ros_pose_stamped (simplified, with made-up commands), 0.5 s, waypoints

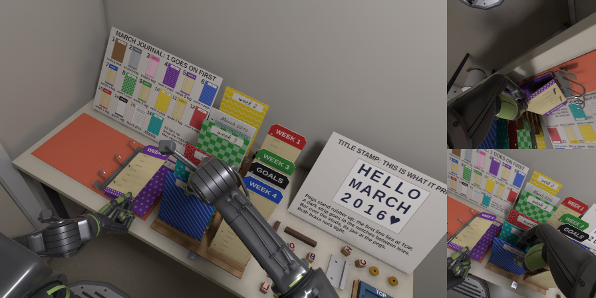R 408 -175 216, -11 26 -96, 99 -1 -11, 15, tips 15 31 124, 24 62 125, 6 61 125, -10 41 66, -21 39 60. L 377 -6 42, 100 -3 -2, 3 27 96, 0, tips 15 -39 123, 23 -50 125, 7 -49 125, -10 -43 56, -22 -42 51. Base. Camera 63 -296 824, 62 13 -77, 42 -89 19
right_pose: {position: {x: 0.4081, y: -0.1753, z: 0.2156}, orientation: {x: -0.709, y: -0.691, z: -0.055, w: 0.134}}
right_gripper: {position: 0.0151}
right_thumb: {thumb_x: 0.0148, thumb_y: 0.0313, thumb_z: 0.1245}
right_index: {index_x: 0.0235, index_y: 0.0618, index_z: 0.1255}
right_middle: {middle_x: 0.0063, middle_y: 0.0610, middle_z: 0.1253}
right_ring: {ring_x: -0.0100, ring_y: 0.0406, ring_z: 0.0660}
right_little: {little_x: -0.0214, little_y: 0.0386, little_z: 0.0599}
left_pose: {position: {x: 0.3768, y: -0.0056, z: 0.0420}, orientation: {x: 0.438, y: 0.565, z: 0.414, w: 0.564}}
left_gripper: {position: 0.0000}
left_thumb: {thumb_x: 0.0148, thumb_y: -0.0390, thumb_z: 0.1235}
left_index: {index_x: 0.0232, index_y: -0.0500, index_z: 0.1253}
left_middle: {middle_x: 0.0072, middle_y: -0.0495, middle_z: 0.1245}
left_ring: {ring_x: -0.0099, ring_y: -0.0429, ring_z: 0.0558}
left_little: {little_x: -0.0219, little_y: -0.0417, little_z: 0.0507}
base: {forward: 0.0000, left: 0.0000, turn_left: 0.000}

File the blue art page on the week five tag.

right_pose: {position: {x: 0.4081, y: -0.1757, z: 0.2112}, orientation: {x: -0.708, y: -0.691, z: -0.058, w: 0.132}}
right_gripper: {position: 0.0000}
right_thumb: {thumb_x: 0.0149, thumb_y: 0.0409, thumb_z: 0.1246}
right_index: {index_x: 0.0236, index_y: 0.0518, index_z: 0.1256}
right_middle: {middle_x: 0.0064, middle_y: 0.0521, middle_z: 0.1254}
right_little: {little_x: -0.0211, little_y: 0.0386, little_z: 0.0600}
left_pose: {position: {x: 0.3697, y: -0.0057, z: 0.0423}, orientation: {x: 0.438, y: 0.565, z: 0.414, w: 0.564}}
left_gripper: {position: 0.0073}
left_thumb: {thumb_x: 0.0146, thumb_y: -0.0305, thumb_z: 0.1235}
left_index: {index_x: 0.0238, index_y: -0.0593, index_z: 0.1251}
left_middle: {middle_x: 0.0078, middle_y: -0.0591, middle_z: 0.1245}
left_ring: {ring_x: -0.0100, ring_y: -0.0425, ring_z: 0.0568}
left_little: {little_x: -0.0212, little_y: -0.0409, little_z: 0.0513}
base: {forward: 0.0001, left: 0.0000, turn_left: 0.000}
